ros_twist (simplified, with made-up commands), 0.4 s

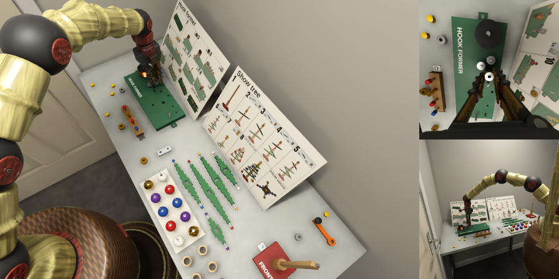R 669 403 69, 0 0 -100, 100 -4 0, 21. Base. Camera 350 -272 877, 32 33 -89, 73 -69 1

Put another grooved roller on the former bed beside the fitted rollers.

twist: {linear: {x: 0.001, y: 0.000, z: -0.020}, angular: {x: 0.00, y: 0.00, z: 0.00}}
gripper: {position: 0.000}
cmd_vel: {linear: {x: 0.000, y: 0.000}, angular: {z: 0.000}}
